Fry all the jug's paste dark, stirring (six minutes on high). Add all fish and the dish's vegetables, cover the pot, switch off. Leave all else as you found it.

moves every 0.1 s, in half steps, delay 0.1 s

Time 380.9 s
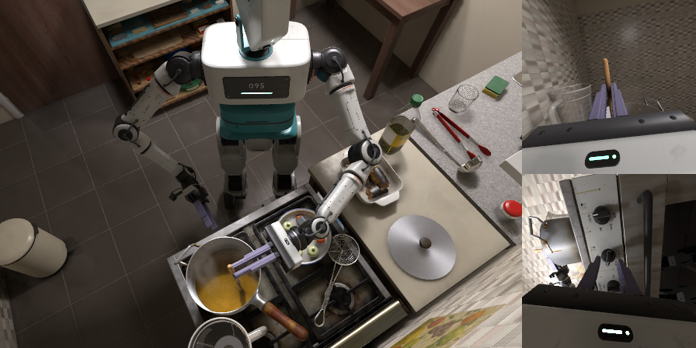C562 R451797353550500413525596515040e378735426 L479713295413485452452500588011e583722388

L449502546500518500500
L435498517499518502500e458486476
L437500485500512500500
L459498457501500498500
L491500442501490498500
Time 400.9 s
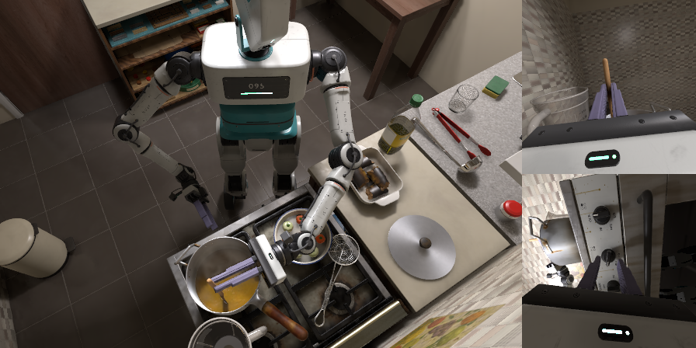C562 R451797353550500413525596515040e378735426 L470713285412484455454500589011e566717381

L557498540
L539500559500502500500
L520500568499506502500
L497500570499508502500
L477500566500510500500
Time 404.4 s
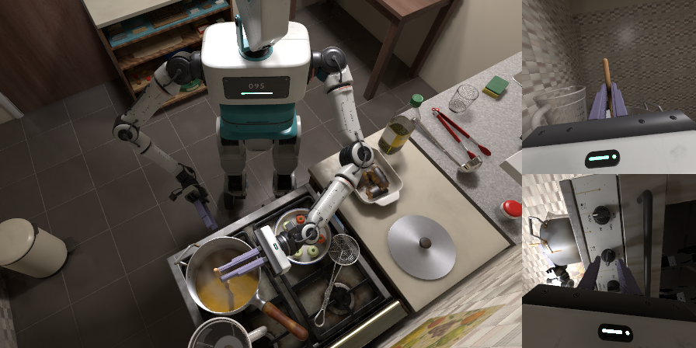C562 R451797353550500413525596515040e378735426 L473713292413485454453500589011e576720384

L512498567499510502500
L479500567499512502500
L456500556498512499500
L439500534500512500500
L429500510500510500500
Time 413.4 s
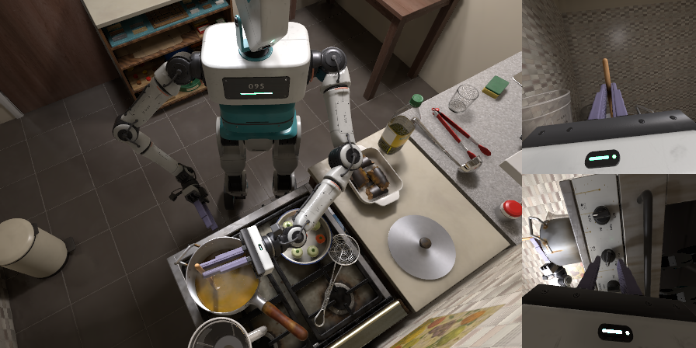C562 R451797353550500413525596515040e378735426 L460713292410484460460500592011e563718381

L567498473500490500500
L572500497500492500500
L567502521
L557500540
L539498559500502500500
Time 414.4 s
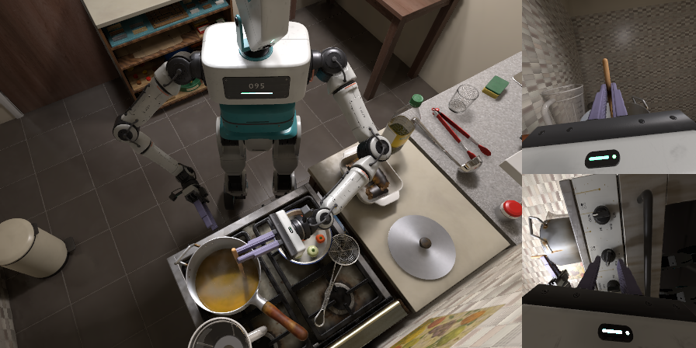C562 R451797353550500413525596515040e378735426 L481713303411485456456500590011e590722391

L432500520499510502500
L430500497500508500500e447490472
L434498476
L446500457
L466502441
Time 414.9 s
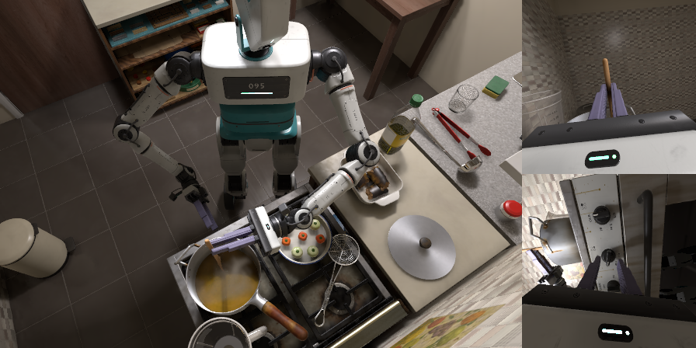C562 R451797353550500413525596515040e378735426 L463713308408484464463500593011e578722386

L487500432500496500500
L513500432501490498500
L537500441501488498500
L559500461500488500500
L567500484499488502500
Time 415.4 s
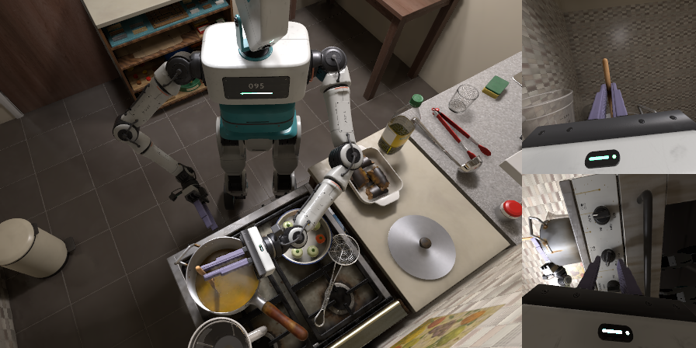C562 R451797353550500413526596515040e378735426 L460713293410485460460500592011e565717381

L563500515500490500500
L547498543500496500500
L517498559499506502500
L485500559499514502500
L456500534500518500500e486484488
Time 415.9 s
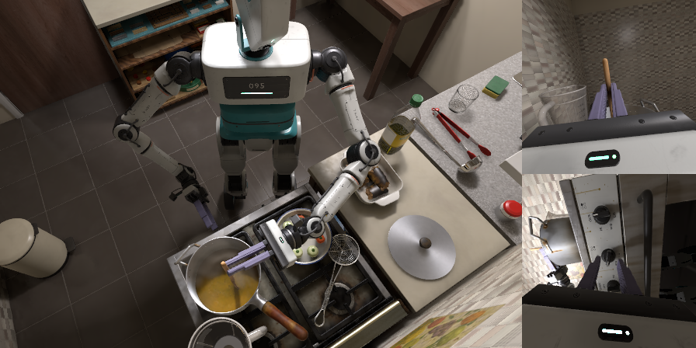C562 R451797353550500413525596515040e378735426 L475713297412484455454500589011e581721387

L445500502500514500500
L462500465500500500500
L493502448501488498500
L534498458500484500500
L558500485500486500500
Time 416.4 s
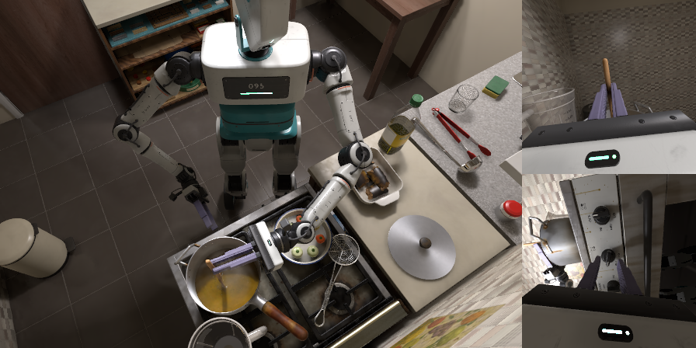C562 R451797353550500413526596515040e378735426 L466713295410484459459500591011e572719383

L557502523500494500500
L537498554500504500500
L502498565500510500500
L478500560500512500500
L481502537500510500500
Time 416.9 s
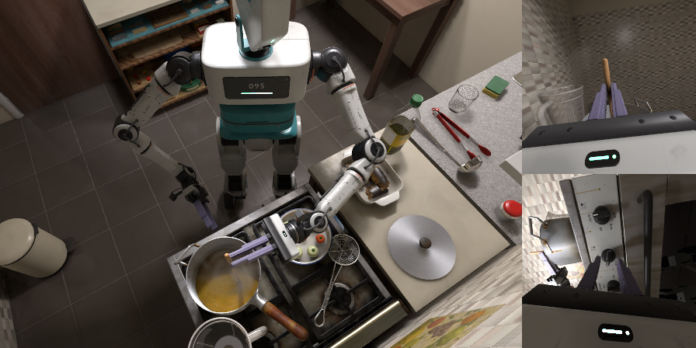C562 R451797353550500413525596515040e378735426 L477713302411485456456500590011e585721388

hold
L500500500
hold
hold
hold
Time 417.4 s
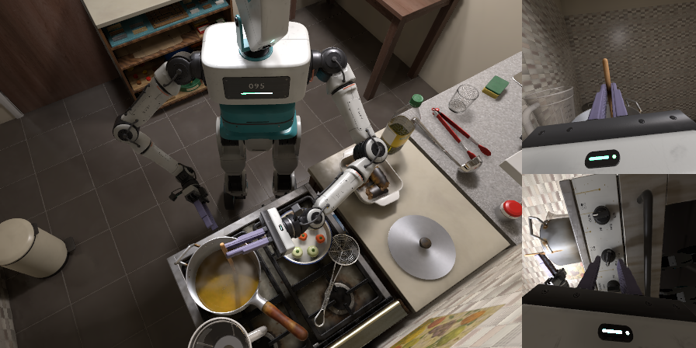C562 R451797353550500413525596515040e378735426 L474713307409485460460500592011e586722389

hold
hold
L469498507500504500500
L440498510500508500500
L427500494
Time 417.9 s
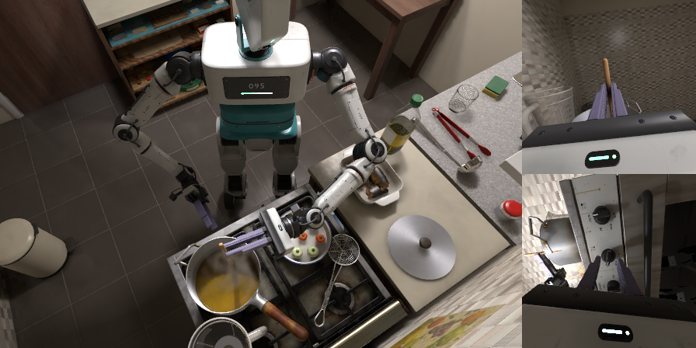C562 R451797353550500413525596515040e378735426 L472713307409485461461500592011e584721388

L437502470
L454500449e428482475
L474500436500496500500e432476477
L497500432500492500500e444478484
L519500432500490500500e457482489
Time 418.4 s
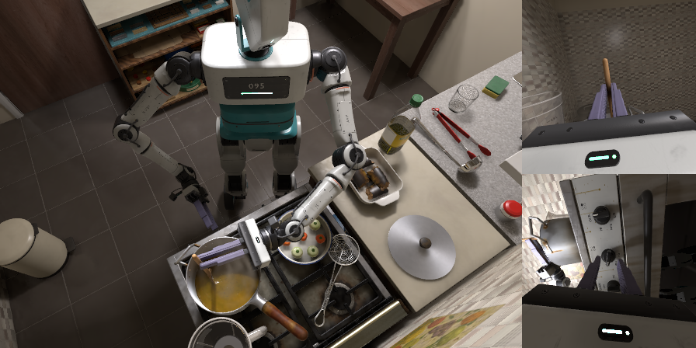C562 R451797353550500413525596515040e378735426 L457713300408484464463500593011e566718381

L541500441500490500500e483486495
L557502456500490500500e512494498
L568498476500490500500
L572498497500492500500
L567500521500494500500
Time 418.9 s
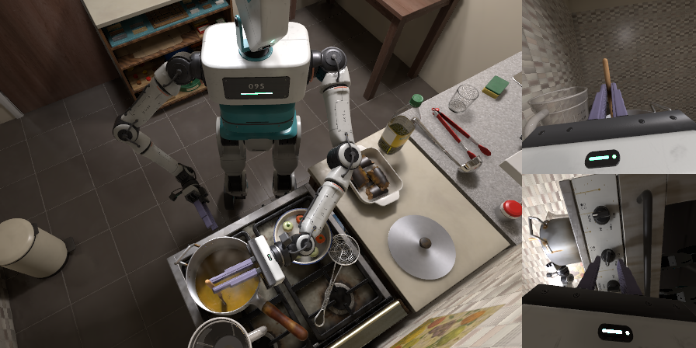C562 R451797353550500413525596515040e378735426 L468713285412484455455500589011e565715380

L559502541
L541500558500502500500
L522498567500506500500
L497498570499508502500
L476500566499510502500
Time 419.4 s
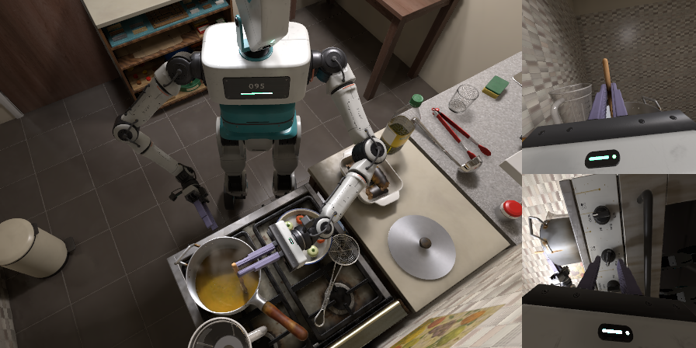C562 R451797353550500413525596515040e378735426 L482713296413485454453500588011e586720388

L455500553500510500500
L440500536498510499500
L432500513500510500500
L431500489500508500500e441486470
L443500464
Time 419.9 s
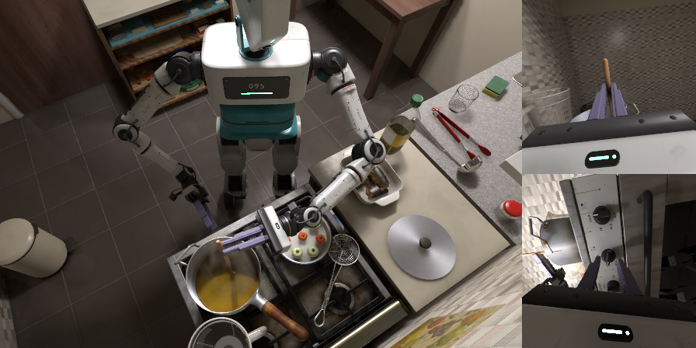C562 R451797353550500413525596515040e378735426 L470713308409484462461500592011e583722388

L462500444
L494500435500494500500
L523500438500488500500
L551500460500484500500
L560500490500484500500
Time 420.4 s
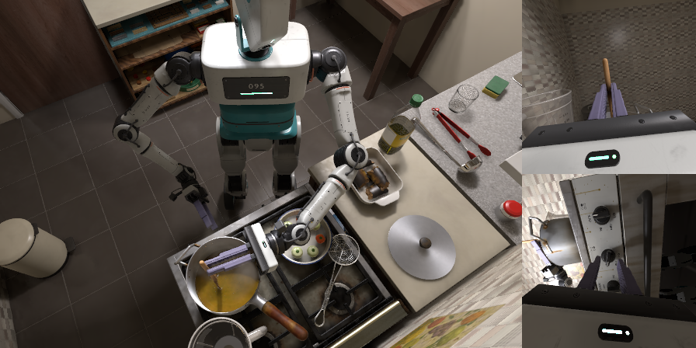C562 R451797353550500413526596515040e378735426 L463713294410484460460500591011e569718382

L550500527500494500500
L525498551500506500500
L483500547500514500500
L450500527500518500500
L446500489
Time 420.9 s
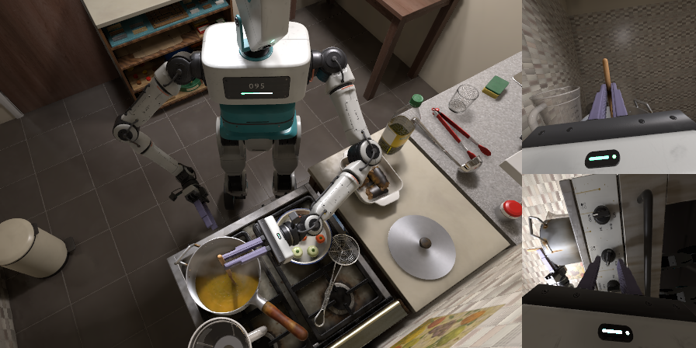C562 R451797353550500413525596515040e378735426 L472713301410484458458500591011e580721386

L465500453500498500500
L502500441500488500500
L537500446500484500500e497492497
L561500473500486500500
L568500502500490500500
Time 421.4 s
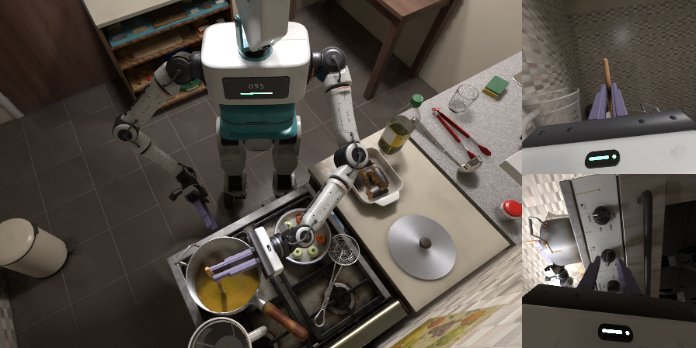C562 R451797353550500413526596515040e378735426 L467713291411484457456500590011e569718382

L558500532
L541498553500504500500
L516500567500508500500
L490500572500510500500
L464500561499512502500
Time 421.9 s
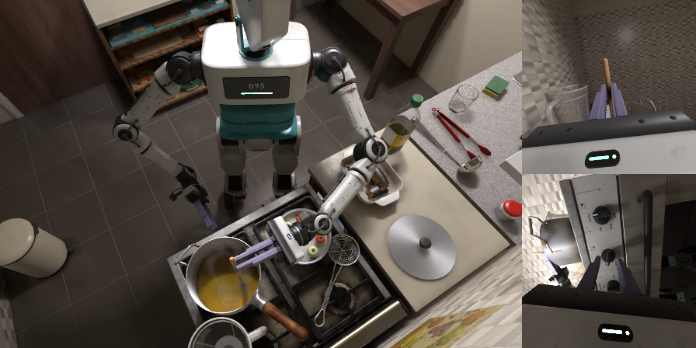C562 R451797353550500413525596515040e378735426 L480713300412485455454500589011e587721389

L446498547499512502500
L433500527500510500500
L429500506500508500500
L433500479e437486470
L441500459e430480470
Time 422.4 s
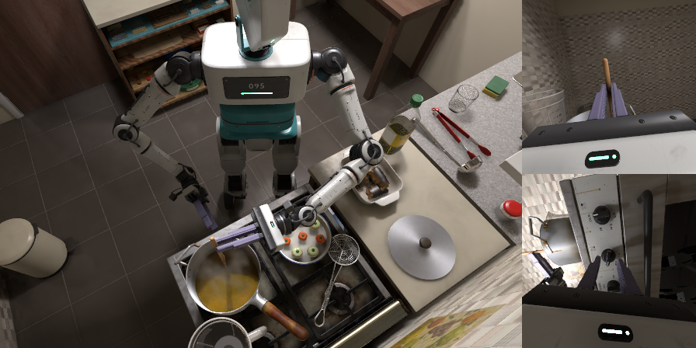C562 R451797353550500413525596515040e378735426 L466713310408484464463500593011e581723387

L458500444501498498500e431480474
L477500435501496498500e433480479
L501500429500492500500e444480484
L521500431500490500500
L541500441500490500500
